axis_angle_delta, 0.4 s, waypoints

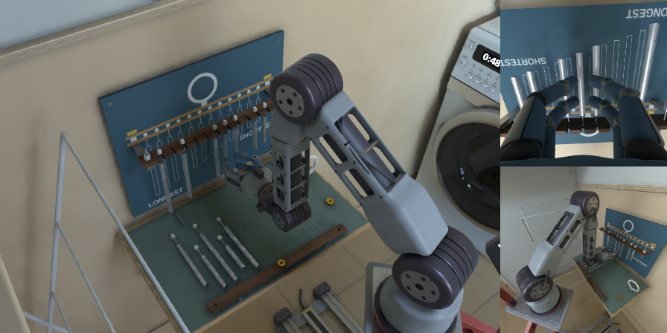R 739 -347 206, 72 -68 -13, 69 73 2, 14, tips 18 -15 147, 18 15 146, -18 15 146, -18 -15 147. Base. Camera 505 582 1165, 14 -69 -71, -98 -19 -1

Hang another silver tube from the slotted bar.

position: -1.5 4.2 -4.3; rotation: 0.80 0.59 0.10 25.6; gripper: 1.8; thumb: 0.0 -0.1 0.0; index: 0.0 0.2 0.0; middle: 0.0 0.2 0.0; ring: 0.0 -0.2 0.0
base: 0.0 0.0 0.0
